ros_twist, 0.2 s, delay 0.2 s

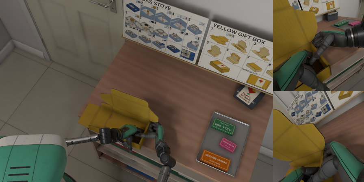R 525 -153 65, 8 95 -29, 99 -10 -5, 67, tips 16 -12 123, 15 97 126, 6 43 72, -10 40 66, -22 39 60. L 455 -154 21, -2 -40 -92, -99 15 -4, 71, tips 15 12 123, 14 -106 124, 6 -44 75, -10 -40 66, -22 -39 59. Base. Camera -6 -404 1437, 44 23 -87, 45 -89 -2

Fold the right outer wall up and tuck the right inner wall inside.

right_twist: {linear: {x: 0.000, y: 0.000, z: -0.006}, angular: {x: 0.00, y: -0.15, z: 0.00}}
right_gripper: {position: 0.066}
right_thumb: {thumb_x: 0.000, thumb_y: 0.000, thumb_z: 0.000}
right_index: {index_x: 0.000, index_y: 0.000, index_z: 0.000}
right_middle: {middle_x: 0.000, middle_y: 0.000, middle_z: 0.000}
right_ring: {ring_x: 0.000, ring_y: 0.000, ring_z: 0.000}
right_little: {little_x: 0.000, little_y: 0.000, little_z: 0.000}
left_twist: {linear: {x: 0.000, y: 0.000, z: 0.000}, angular: {x: 0.00, y: 0.00, z: 0.00}}
left_gripper: {position: 0.056}
left_thumb: {thumb_x: 0.000, thumb_y: 0.000, thumb_z: 0.000}
left_index: {index_x: 0.000, index_y: 0.000, index_z: 0.000}
left_middle: {middle_x: 0.000, middle_y: 0.000, middle_z: 0.000}
left_ring: {ring_x: 0.000, ring_y: 0.000, ring_z: 0.000}
left_little: {little_x: 0.000, little_y: 0.000, little_z: 0.000}
cmd_vel: {linear: {x: 0.000, y: 0.000}, angular: {z: 0.00}}
